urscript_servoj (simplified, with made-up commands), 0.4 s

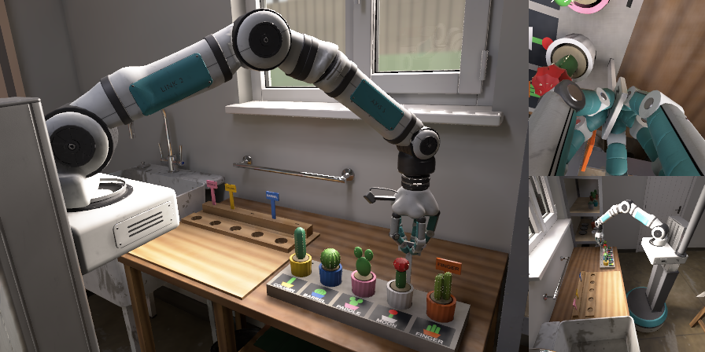R joints 40 61 69 0 51 -3, 574 -423 920, 0 0 -100, 80 -59 0, 5, tips 0 -15 146, 10 -4 148, 5 6 148, -6 7 149, -14 -6 145. Torso joints 792. Base. Camera -286 -651 1383, 76 57 -31, 58 -81 -7
servoj([0.6901, 1.0571, 1.1992, 0.0028, 0.8838, -0.0556])
rq_move(247)
set_thumb([0.000, -0.015, 0.146])
set_index([0.010, -0.004, 0.148])
set_middle([0.005, 0.006, 0.148])
set_ring([-0.006, 0.007, 0.149])
set_little([-0.014, -0.006, 0.145])
set_torso([0.792])
set_base([0.000, 0.000, 0.0000])

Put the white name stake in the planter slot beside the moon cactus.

servoj([0.6884, 1.0546, 1.2062, 0.0029, 0.8791, -0.0541])
rq_move(250)
set_thumb([0.000, -0.005, 0.140])
set_index([-0.007, 0.002, 0.136])
set_middle([-0.006, -0.009, 0.136])
set_ring([0.007, -0.009, 0.136])
set_little([-0.003, 0.000, 0.139])
